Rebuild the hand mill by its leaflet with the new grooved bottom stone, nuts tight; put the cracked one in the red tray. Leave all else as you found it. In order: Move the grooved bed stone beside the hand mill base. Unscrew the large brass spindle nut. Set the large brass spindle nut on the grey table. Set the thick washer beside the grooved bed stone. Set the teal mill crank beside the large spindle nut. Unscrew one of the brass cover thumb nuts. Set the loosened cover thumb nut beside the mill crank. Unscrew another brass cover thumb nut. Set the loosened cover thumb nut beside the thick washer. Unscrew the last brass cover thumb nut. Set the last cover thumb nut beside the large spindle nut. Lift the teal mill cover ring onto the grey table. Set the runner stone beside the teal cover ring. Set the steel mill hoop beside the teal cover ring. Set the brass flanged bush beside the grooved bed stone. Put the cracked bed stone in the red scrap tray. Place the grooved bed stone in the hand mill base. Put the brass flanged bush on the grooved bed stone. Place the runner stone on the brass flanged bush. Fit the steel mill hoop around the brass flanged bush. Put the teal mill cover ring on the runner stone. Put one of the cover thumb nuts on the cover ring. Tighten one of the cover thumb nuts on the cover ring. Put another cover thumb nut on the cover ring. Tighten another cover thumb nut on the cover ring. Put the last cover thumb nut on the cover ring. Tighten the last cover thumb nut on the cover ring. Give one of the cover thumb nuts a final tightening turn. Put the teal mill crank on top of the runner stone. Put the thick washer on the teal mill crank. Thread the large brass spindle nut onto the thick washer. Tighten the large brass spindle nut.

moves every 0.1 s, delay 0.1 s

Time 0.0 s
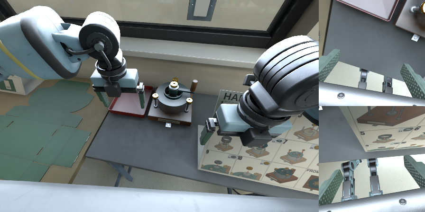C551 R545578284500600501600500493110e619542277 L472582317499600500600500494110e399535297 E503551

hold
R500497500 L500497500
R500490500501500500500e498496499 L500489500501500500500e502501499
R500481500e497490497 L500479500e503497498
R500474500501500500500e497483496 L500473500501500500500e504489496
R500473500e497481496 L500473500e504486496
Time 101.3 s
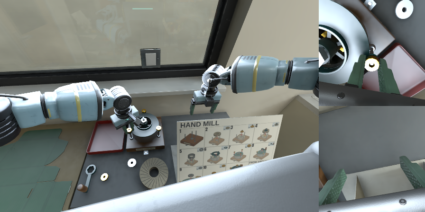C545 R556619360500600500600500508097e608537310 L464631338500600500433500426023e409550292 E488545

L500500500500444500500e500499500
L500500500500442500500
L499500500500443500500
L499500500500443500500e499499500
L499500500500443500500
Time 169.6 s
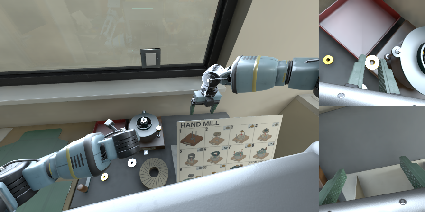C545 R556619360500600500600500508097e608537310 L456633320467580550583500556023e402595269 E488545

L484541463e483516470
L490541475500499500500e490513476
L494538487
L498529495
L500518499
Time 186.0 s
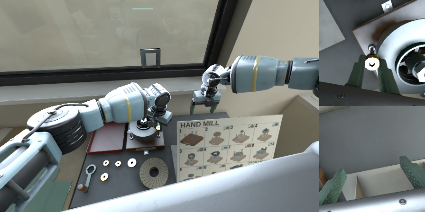C545 R556619360500600500600500508097e608537310 L500632342500600500408500538023e440565295 E488545

L500500500500442499500e499502499
L500500500500441499500
L500500500500441500500
L500500500500442500500
L500500500500442500500e499504500
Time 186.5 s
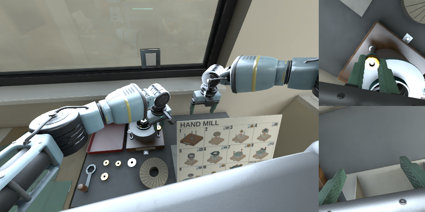C545 R556619360500600500600500508097e607537310 L500632342500600500423500436023e440567295 E488545

L500500500500441500500
L501500500500441500500
L501500500500441500500
L501500500500441500500e501503498
L501500500500442500500
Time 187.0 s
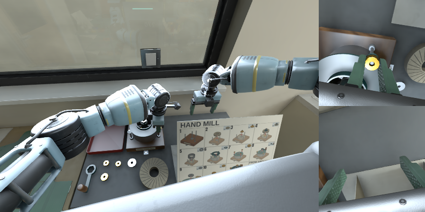C545 R556619360500600500600500508097e608537310 L500631342500600500521500402023e440570294 E488545

L500500500500441500500
L500500500500441500500
L500500501500441500500e501505498
L500500501500442500500
L500500501500446500500
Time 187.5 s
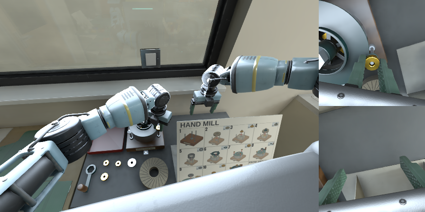C545 R556619360500600500600500508097e607537310 L500632342500600500596500473023e441573293 E488545

L500500501500465500500
L500500501500487500500
hold
hold
L500500501500500500511
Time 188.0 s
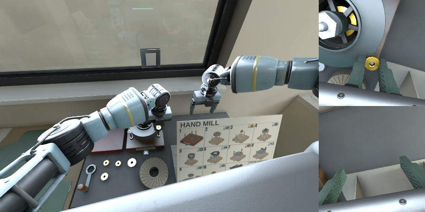C545 R556619360500600500600500508097e607537310 L500631342500600500599500515023e441574293 E488545

hold
L500500500
hold
L500500499500505500500
L500500500500525500500
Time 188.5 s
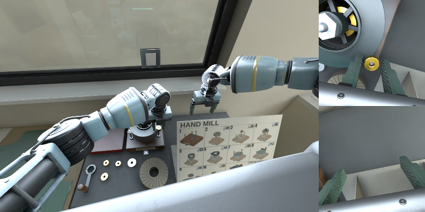C545 R556619360500600500600500508097e607537310 L500631342500600500599500514034e441574293 E488545

L499500500500546500500e497492503
L499500501500556500500
L500500501500558500500
L500500500500559500500
L500500500500559500500
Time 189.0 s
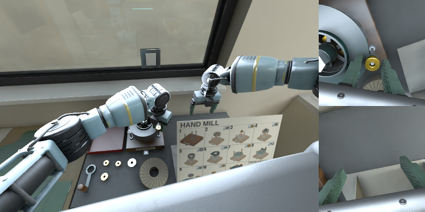C545 R556619360500600500600500508097e607537310 L500632342500600500574500432034e440571294 E488545

L500500500500559500500e498492503
L500500500500558500500
L500499501500558500500
L500499501500559500500
L500500500500559500500e499493501
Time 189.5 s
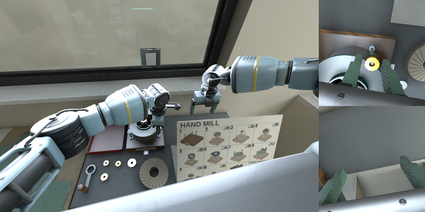C545 R556619360500600500600500508097e608537310 L500631342500600500474500403034e440568295 E488545

L500500500500559500500
L500500500500558500500
L500501500500559500500
L500500500500559499500e499494501
L500499500500558499500
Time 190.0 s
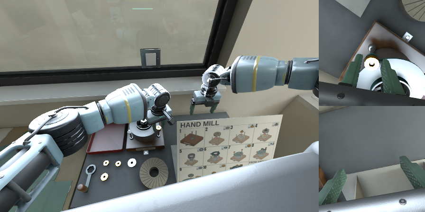C545 R556619360500600500600500508097e608537310 L500632342500600500402500479034e440565295 E488545

L500499500501558500500
L501501499500554500500
L500500500500535500500
L500500500500513500500
L500500500500502500500
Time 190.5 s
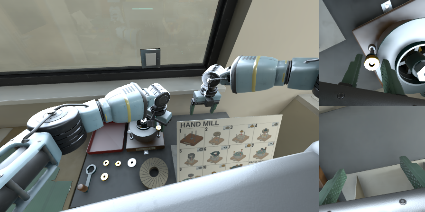C545 R556619360500600500600500508097e607537310 L500631342500600500419500559034e440564296 E488545

hold
L500500500500500500480
hold
hold
hold
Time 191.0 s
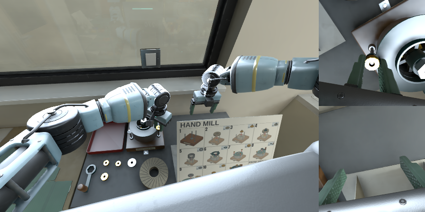C545 R556619360500600500600500508097e607537310 L500631342500600500420500560023e440564296 E488545

L500500500500496500500
L500500500500475500500e499499501
L500500500500454500500
L500500500500443500500
L500500500500442500500
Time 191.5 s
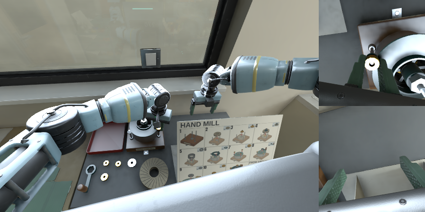C545 R556619359500600500600500508097e608537310 L500631342500600500400500507023e440565295 E488545

L500500500500441500500e500502499
L500500500500441500500
L500500500500441500500
L500500500500442500500
L500500500500441500500e500503499
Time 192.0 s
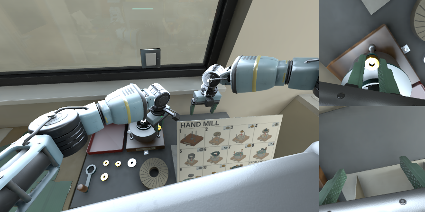C545 R556619360500600500600500508097e608537310 L500631342500600500447500415023e440567295 E488545

L500500500500441500500
L501500500500441500500
L501500500500441500500
L501500500500442500500
L501500500500441500500e501504498
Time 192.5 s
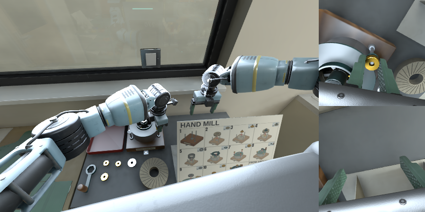C545 R556619360500600500600500508097e608537310 L500631342500600500551500414023e441571294 E488545

L501500500500441500500
L501500500500442500500
L501500500500442500500
L500500501500445500500e501505498
L500500501500465500500
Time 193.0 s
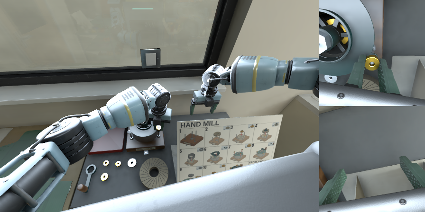C545 R556619360500600500600500508097e608537310 L500631342500600500600500503023e441574293 E488545

L500500501500487500500
hold
hold
L500500501500500500511
hold
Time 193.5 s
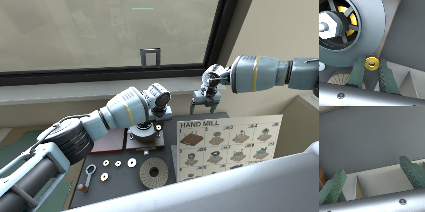C545 R556619360500600500600500508097e608537310 L500631342500600500599500515029e441574293 E488545

L500500500500501500500
hold
L500500500500504500500
L500500500500524500500
L500500500500546500500
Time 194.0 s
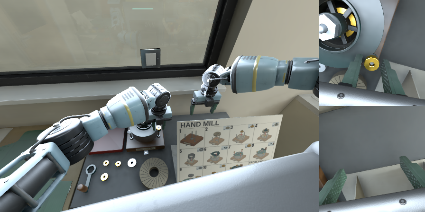C545 R556619360500600500600500508097e608537310 L500631342500600500600500501034e441573293 E488545

L500500500500557500500
L500500500500559500500e497491503
L500500500500559500500
L499500500500559500500
L500500500500559500500
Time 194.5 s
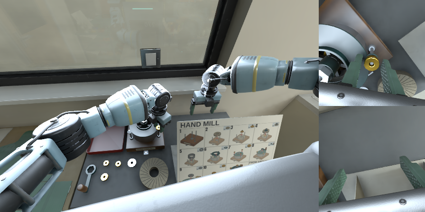C545 R556619359500600500600500508097e608537310 L500631342500600500548500412034e440570294 E488545

L500500500500559500500e499492502
L500500500500559500500
L500500500500559500500
L500500500500558500500
L500500500500559500500
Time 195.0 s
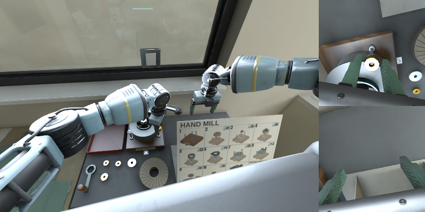C545 R556619360500600500600500508097e608537310 L500631342500600500444500417034e440567295 E488545

L500500500500559500500e500493501
L500500500500558500500
L500499501500559500500
L500501500500559500500
L500500500500559500500e499495502
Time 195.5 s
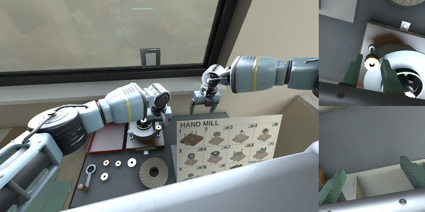C545 R556619360500600500600500508097e607537310 L500631342500600500401500511034e440565296 E488545

L500500500500555500500
L500500500500535500500
hold
hold
L500500500500500500500
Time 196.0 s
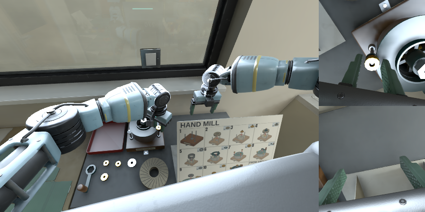C545 R556619360500600500600500508097e608537310 L500631342500600500420500560034e440564296 E488545

hold
L500500500500500500480
hold
hold
hold
L500500500500496500500
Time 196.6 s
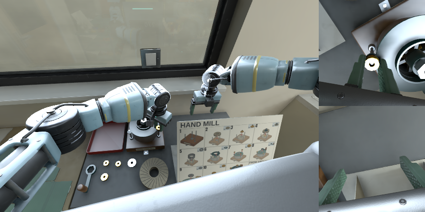C545 R556619360500600500600500508097e608537310 L500631342500600500420500560023e440564296 E488545

L500500500500476500500
L500500500500454500500
L500500500500443500500e500501499
L500500500500442500500
L500500500500441500500
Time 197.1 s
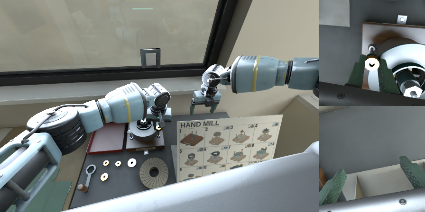C545 R556619360500600500600500508097e608537310 L500631342500600500401500486023e440565296 E488545

L500500500500441500500
L500500500500442500500e500503499
L500500500500441500500
L500500500500441500500
L500500500500442500500
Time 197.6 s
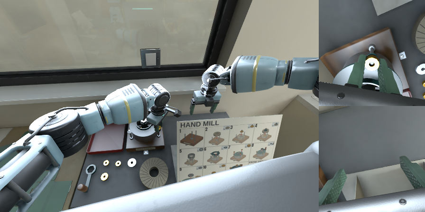C545 R556619360500600500600500508097e607537310 L500631342500600500467500406023e440568295 E488545

L500500500500441500500e500503499
L500500500500441500500
L500500500500442500500
L500500500500442500500
L500500500500441500500e501505499
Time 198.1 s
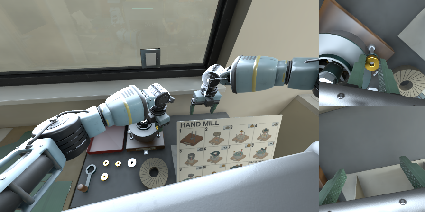C545 R556619360500600500600500508097e607537310 L500631342500600500569500427023e440571294 E488545

L500500500500441500500
L500500500500441500500
L500500500500446500500
L500500500500466500500
L500500500500487500500
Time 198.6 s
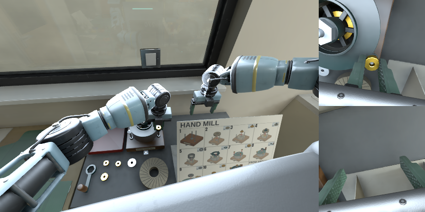C545 R556619360500600500600500508097e608537310 L500631342500600500599500513023e441574293 E488545

hold
hold
L500500500500500500511
hold
hold
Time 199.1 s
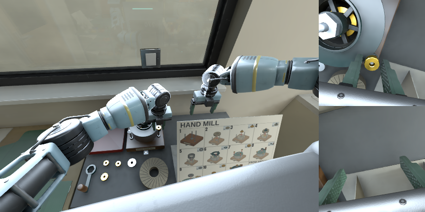C545 R556619360500600500600500508097e608537310 L500631342500600500599500515034e441574293 E488545

hold
L500500500500504500500
L500500500500522500500
L500500500500541500500e498492503
L500499500500551500500
L500500501500552500500
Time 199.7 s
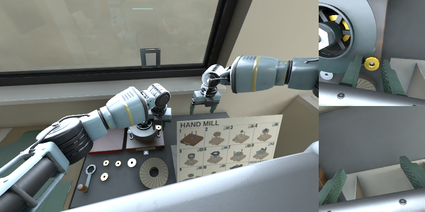C545 R556619360500600500600500508097e608537310 L500631342500600500597500474034e441572294 E488545

L500500500500553500500
L500500500500553500500
L500500500500553500500e499492502
L500500500500552500500
L500499501500552500500
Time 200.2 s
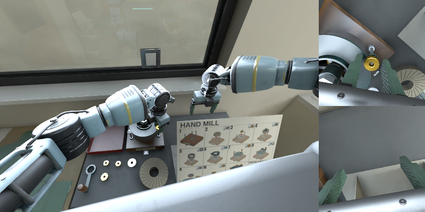C545 R556619360500600500600500508097e608537310 L500631342500600500532500405034e440569295 E488545

L500501500500553500500
L500500500500553500500
L500500500500553500500e499493502
L500500500500552500500
L500499500500552500500
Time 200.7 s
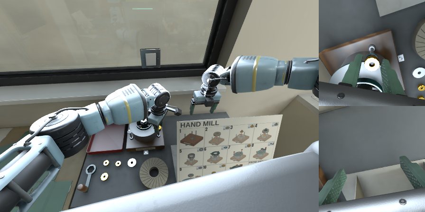C545 R556619360500600500600500508097e608537310 L500631342500600500439500421034e440566295 E488545

L500500500500553500500
L500500500500549500500
L500500500500531500500
L500499500500512500500
L500500500
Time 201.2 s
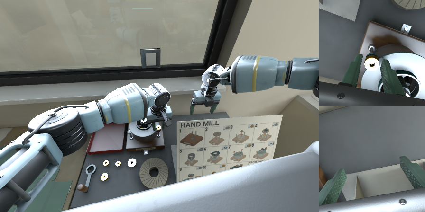C545 R556619360500600500600500508097e608537310 L500631342500600500401500485034e440565295 E488545

hold
L500500500500499500480
hold
hold
hold
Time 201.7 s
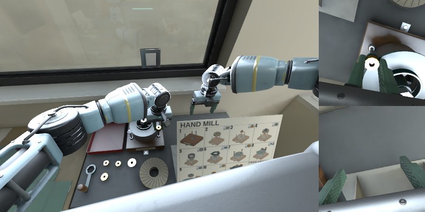C545 R556619360500600500600500508097e608537310 L500631342500600500401500485023e440565295 E488545

L500500500500496500500
L500500500500476500500e499498500
L500500500500453500500
L500500500500442500500
L500500500500441500500
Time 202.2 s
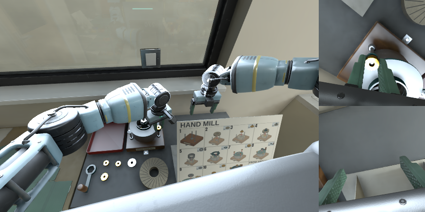C545 R556619360500600500600500508097e608537310 L500631342500600500425500434023e440566295 E488545

L500500500500441500500e499503499
L500500500500441500500
L500500500500441500500
L500500500500440500500
L500500500500440500500e500504498
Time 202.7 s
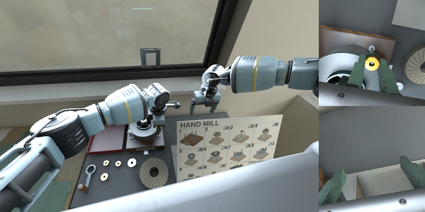C545 R556619360500600500600500508097e608537310 L500631342500600500525500403023e440569294 E488545

L500500500500441500500
L500500500500440500500
L500500500500444500500
L501500500500465500500
L500500500500487500500
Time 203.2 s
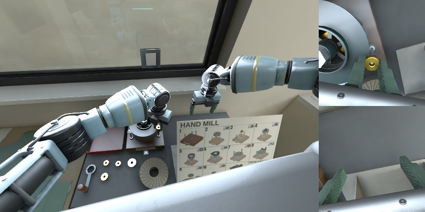C545 R556619360500600500600500508097e607537310 L500631342500600500594500465023e441572293 E488545

L500500500
hold
hold
L500497500
L500495500
hold
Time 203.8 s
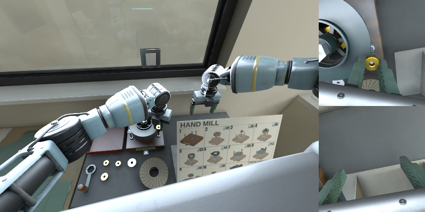C545 R556619360500600500600500508097e607537310 L500630342500600500594500467023e440572294 E488545

hold
hold
L499491499
L496484495500498500500e489492503
L484487483500493500500e471498499
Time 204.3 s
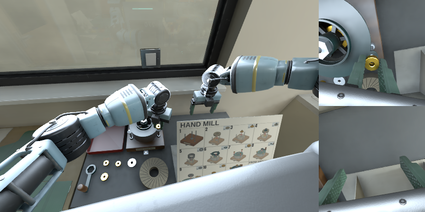C545 R556619360500600500600500508097e607537310 L499626341500600501595500468023e438570294 E488545

L472498470500488500500e456509493
L463507462500484500500e448516486
L460515458499483500500e448519480
L460519457499483500500
L460522457499482500500
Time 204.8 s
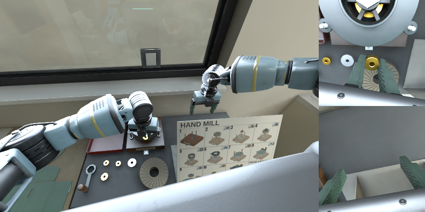C545 R556619360500600500600500508097e608537310 L481630322500600501600500494023e413578286 E488545

L460525457499482500500
L460526459499483500500
L462528460499483500500
L464531462500484500500
L471532469500487500500e473510467
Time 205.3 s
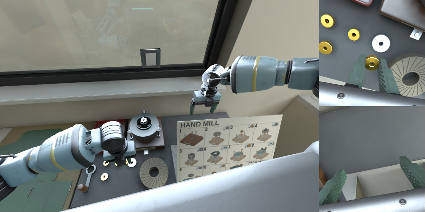C545 R556619360500600500600500508097e608537310 L460645300500600501596500526023e391588267 E488545

L480531478500491500500
L489525489
L497519497
L500513500500500500500
L501510500
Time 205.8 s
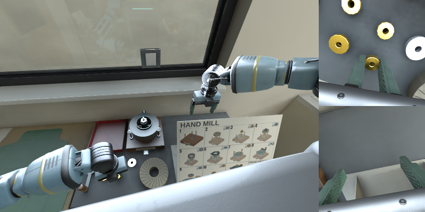C545 R556619360500600500600500508097e607537310 L454657294500600500594500534023e387591259 E488545

L500505500
L500505500
hold
hold
L500500500
hold
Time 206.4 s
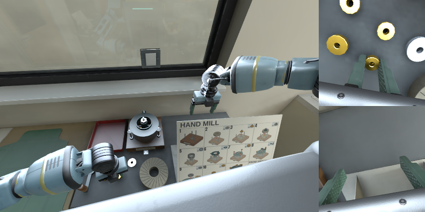C545 R556620360500600500600500508097e607537310 L454657294500600501594500534023e387592260 E488545

L500500501
hold
hold
L500500500500500500515
hold
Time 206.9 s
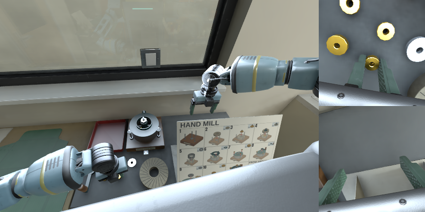C545 R556619360500600500600500508097e608537310 L454657294500600501594500534023e387591259 E488545

hold
hold
hold
hold
R488497499 L499492500
R473494497 L497482501
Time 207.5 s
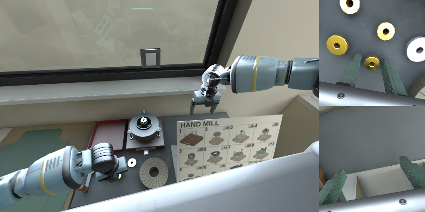C545 R554619360500600500600500508097e606536311 L454656294500600500594500534038e386591259 E488545

R457492495 L485472508500503500500
R446493494 L471467514500507500497
R440493493e458494517 L460465520500509500500
R439495492e455494515 L455467522499510500500
R439496493 L454469523499510500500
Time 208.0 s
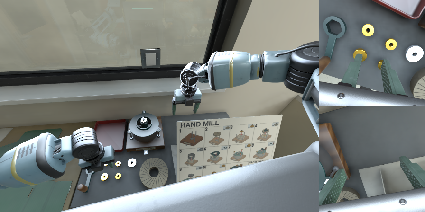C545 R526615357500600500600500508097e588534319 L439639302500600501597500522035e377579257 E488545

R439498493 L455472522500510500500
R440500493 L463478518500509500500
R440503493501500500500 L473484514500506500497
R441509492e446509502 L485492507500503501497
R445514493e448512498 L495498502
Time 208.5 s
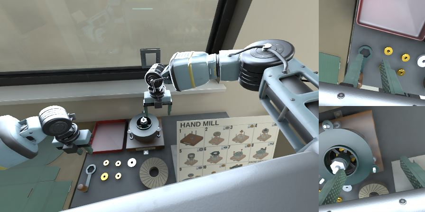C545 R494616353501600500600499508097e560537323 L422629310500600500600500509032e370570253 E488545

R460520495
R476521498 L501499500500500500500
R491514500 L501500500
R498505500
hold
